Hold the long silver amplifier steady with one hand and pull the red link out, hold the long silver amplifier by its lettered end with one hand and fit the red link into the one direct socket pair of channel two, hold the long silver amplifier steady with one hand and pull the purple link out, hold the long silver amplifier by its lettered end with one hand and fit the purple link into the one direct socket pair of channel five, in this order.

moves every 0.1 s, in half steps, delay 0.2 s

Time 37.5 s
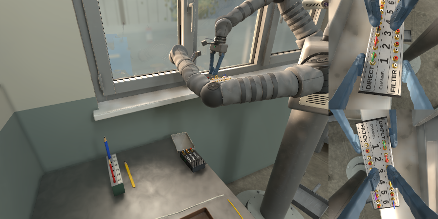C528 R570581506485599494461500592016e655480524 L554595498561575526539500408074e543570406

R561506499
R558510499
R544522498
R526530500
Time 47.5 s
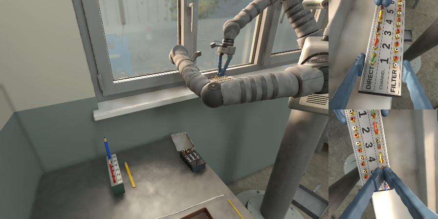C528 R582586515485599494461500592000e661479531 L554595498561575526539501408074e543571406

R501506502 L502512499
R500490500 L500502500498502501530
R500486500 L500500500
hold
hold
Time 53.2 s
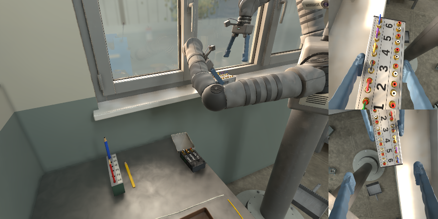C528 R592558494486599494461500592124e677469523 L568588485558576528542501409074e543569388

L430518397498462501500
L426524402500460500500
L420528408500460500500
L418532412498460501500
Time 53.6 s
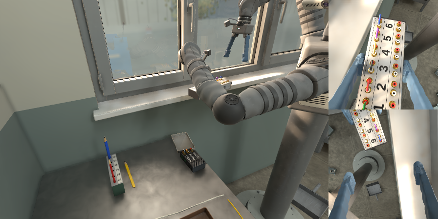C528 R592558494486599494461500592124e677469523 L556590466551576539560500420074e550568364

L416538416498458501500
R500500500 L414542420498458501500
L414546424498456501500
L412550428498456501500
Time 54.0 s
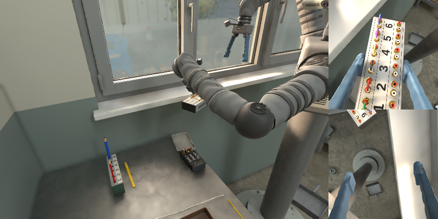C528 R592558494486599494461500592124e677469523 L541597450540576551579500438074e559566346

L412554433498456501500
L410558436498458501500
L409564442498458501500
L409568446499458503500
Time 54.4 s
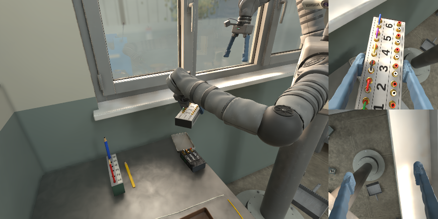C528 R592558494486599494461500592124e677469523 L525607438525576560592499462074e566563337

L410572451499458503500
L410576455499458503500
L412580461498458501500
L415586466498458501500
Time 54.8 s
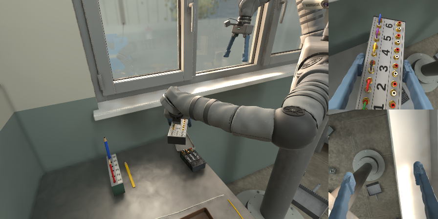C528 R592558494486599494461500592124e677469523 L509620428508576564599500487074e569563335

L420590475500460500500
L424594482500462500500
L435596491500468500500
L447592498498472501500
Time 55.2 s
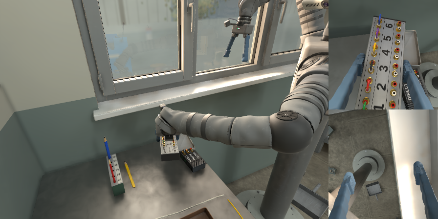C528 R592558494486599494461500592124e677469523 L493636422492576564599500512074e567569338

L464578504498482501500
L479562508
L491544508
L497530507
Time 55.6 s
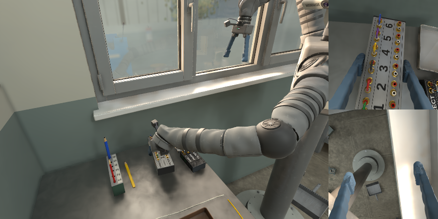C528 R592558494486599494461500592124e677469523 L484652421483577562596500527074e565577343

L501520502
L503514501
hold
hold
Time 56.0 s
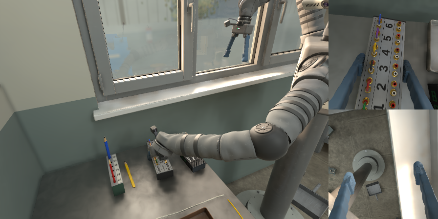C528 R592558494486599494461500592124e677469523 L483659422482577562596500528074e564580345

hold
L500500500
L500500500500500500530
hold
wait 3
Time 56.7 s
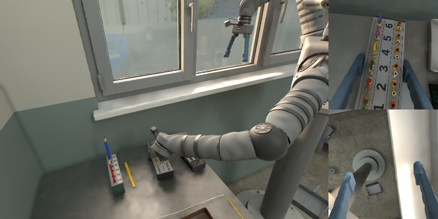C528 R592558494486599494461500592124e677469523 L483659422482577562596500528083e564580345

hold
L500498500
L500478500
L501454497
L502426492
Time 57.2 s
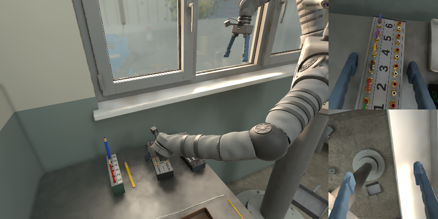C528 R592558494486599494461500592124e677469523 L483659422482577562596500528104e564579345

L506410487500500500504
L506398480
L509398473500500500510
L508398469
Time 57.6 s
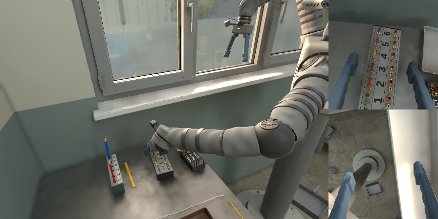C528 R592558494486599494461500592124e677469523 L484645421482577562596500528104e566571339

L511402465502502499516
L511408462
L511416462501502497503
L510434467499500498500
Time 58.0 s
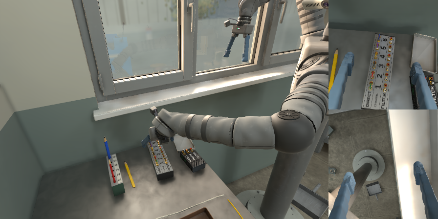C528 R592558494486599494461500592124e677469523 L486627415481576562596501528121e570562333

L507450474
L505472485
L502486492
hold
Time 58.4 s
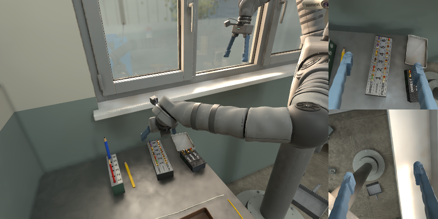C528 R592558494486599494461500592124e677469523 L487615409482577561596500528124e573557330

hold
hold
hold
hold
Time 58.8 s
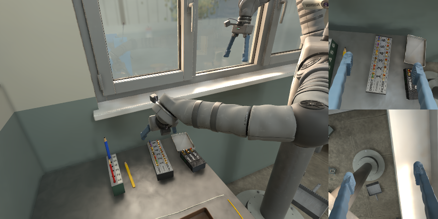C528 R592558494486599494461500592124e677469523 L487614408482577561596500528124e573557330

hold
hold
hold
hold
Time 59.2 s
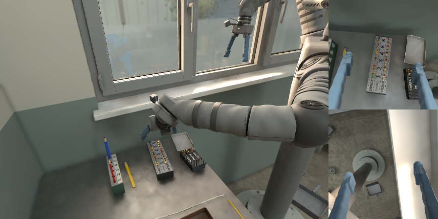C528 R592558494486599494461500592124e677469523 L487614408482577561596500528124e573557330

hold
hold
hold
hold
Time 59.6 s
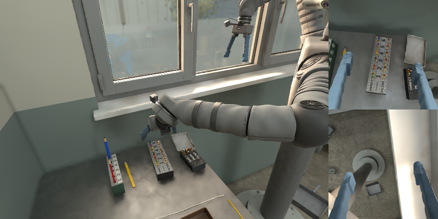C528 R592558494486599494461500592124e677469523 L487614408482577561596500528124e573557330

done
